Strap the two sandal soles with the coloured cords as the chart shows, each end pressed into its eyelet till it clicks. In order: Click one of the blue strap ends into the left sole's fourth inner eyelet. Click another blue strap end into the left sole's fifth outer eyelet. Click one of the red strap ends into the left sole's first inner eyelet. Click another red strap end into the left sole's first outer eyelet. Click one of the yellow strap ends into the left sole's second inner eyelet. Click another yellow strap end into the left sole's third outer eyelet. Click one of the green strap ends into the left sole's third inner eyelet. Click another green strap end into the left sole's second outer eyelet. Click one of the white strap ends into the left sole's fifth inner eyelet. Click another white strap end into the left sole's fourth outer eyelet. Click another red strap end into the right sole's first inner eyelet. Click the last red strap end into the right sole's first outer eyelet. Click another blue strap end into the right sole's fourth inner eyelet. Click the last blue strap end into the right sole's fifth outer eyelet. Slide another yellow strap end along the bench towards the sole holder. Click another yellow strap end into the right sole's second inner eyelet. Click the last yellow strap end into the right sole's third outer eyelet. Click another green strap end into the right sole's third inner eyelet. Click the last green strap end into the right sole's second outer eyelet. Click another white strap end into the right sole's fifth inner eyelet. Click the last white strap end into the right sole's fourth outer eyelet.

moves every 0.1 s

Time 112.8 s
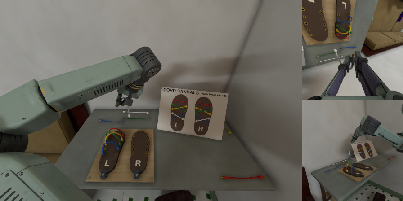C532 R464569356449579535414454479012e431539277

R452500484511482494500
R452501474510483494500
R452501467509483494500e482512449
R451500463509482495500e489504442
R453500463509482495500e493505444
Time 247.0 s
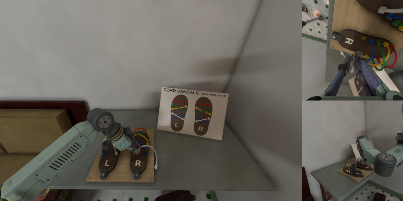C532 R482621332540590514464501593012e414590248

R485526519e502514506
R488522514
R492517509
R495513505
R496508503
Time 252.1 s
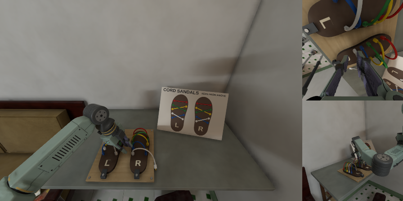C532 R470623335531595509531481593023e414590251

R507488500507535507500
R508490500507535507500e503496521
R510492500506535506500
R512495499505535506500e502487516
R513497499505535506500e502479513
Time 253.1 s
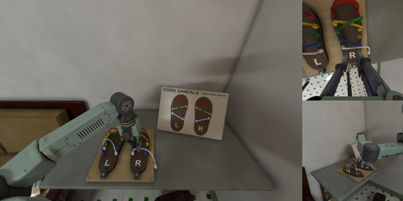C532 R483617335513599497597487480023e417577270

R515500499501536503500e507483518
R514500498500536502500e508488519
R514500499500535502500e508486517
R514500500499535501500e509483517
R515500499498536501500e510489520
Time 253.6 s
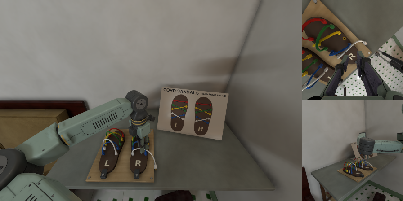C532 R491618334504599490563490423023e421569280

R514500499498536501500e511485518
R514500499498537500500e513487519
R514499499497535500500e513486518
R514500499496535499500e514486518
R514501499495535499500e514494520
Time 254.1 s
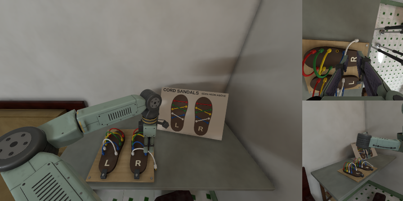C532 R499618334495599484501484401023e428561290

R514501499494536499500e514495520
R513503499494536498500e515492518
R513505499494536498500e513499518
R512507499493535497500e514498517
R511509500492535497500e515495516
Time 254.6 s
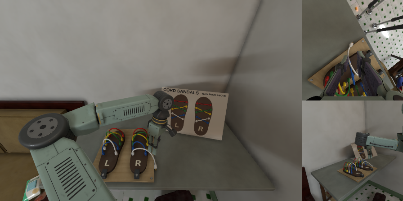C532 R506620333486597478439475425023e435559300

R509511500491535497500e515500517
R509512499491533496500e514496514
R507515499493526497500e511497511
R504516498496516498500
R501515498498508499500
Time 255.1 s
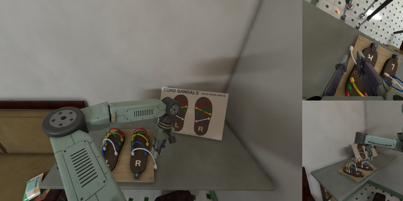C532 R510628333480594474411471464023e442559307

R499511499
R499506499
hold
hold
hold
R501501500500498502500
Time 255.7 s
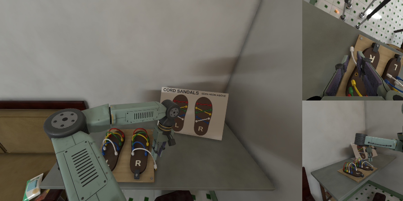C532 R509630332480594474411471465023e441561308

R503503500499496505500
R504507500498494509500
R505509499497492513500
R505512497498492513500
R503514495499494510500
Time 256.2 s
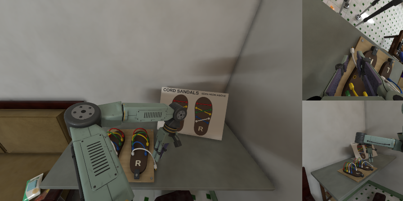C532 R511634332467589468422455456023e451560316

R499516491499496506500
R496517489
R496516490
R497512492
R498508496
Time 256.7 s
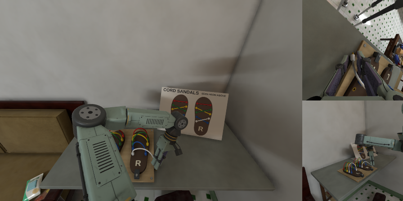C532 R510642327463586466426451454023e452564317

R498504498
R499502499
hold
hold
R500499500500500500477
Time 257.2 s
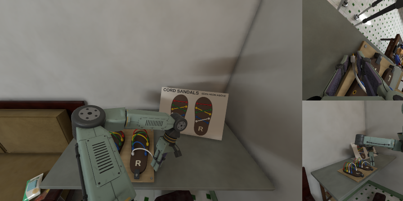C532 R510644326464587466426451454023e451564317

hold
R500500500
hold
hold
hold
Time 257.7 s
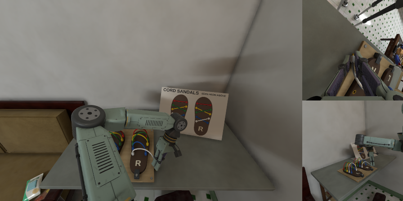C532 R510644326464587466426451454012e451564317

hold
hold
hold
hold
R499495501
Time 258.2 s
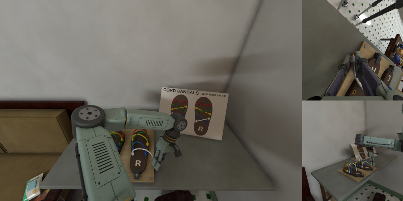C532 R510643326464587466426451454012e451564317

R497489502501499500500
R495478504505495501500
R494468508510491503500
R492461511514487504500
R492459513516483504500
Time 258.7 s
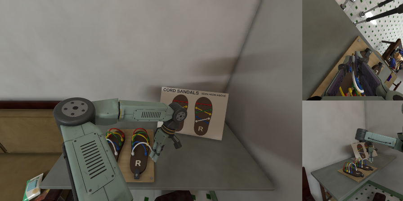C532 R507630330464590473434456439012e448553311

R492462517517481504500
R493469523517481504500e497481487
R494484528517482503500e496499495
R494499531518481502500e496503498
R490515524518481501500
